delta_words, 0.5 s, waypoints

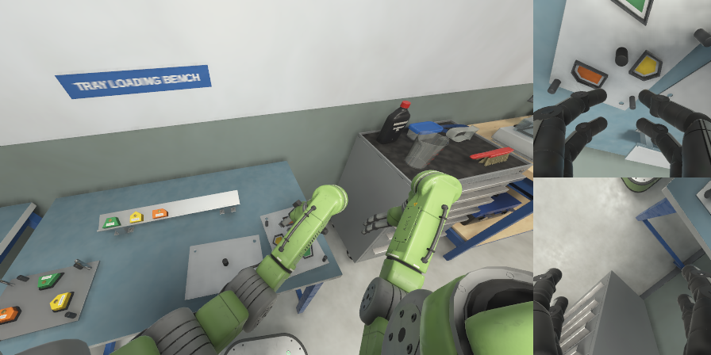R 415 607 313, 0 100 0, -88 0 47, 126, tips 18 -74 147, 18 74 147, -18 74 147, -18 -74 147. L 90 634 388, -32 90 29, -67 0 -75, 34, tips 18 25 147, 18 -25 146, -18 -25 147, -18 25 147. Base. Camera 746, 0 71 70, 100 0 0

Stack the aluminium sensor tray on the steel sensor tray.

R right 1 down 1 tipaway 0t500500500i500500500m500500500r500500500 L right 2 down 55 away 1 tipaway 0 open 1t500498500i500501500m500501500r500499500 B500500500
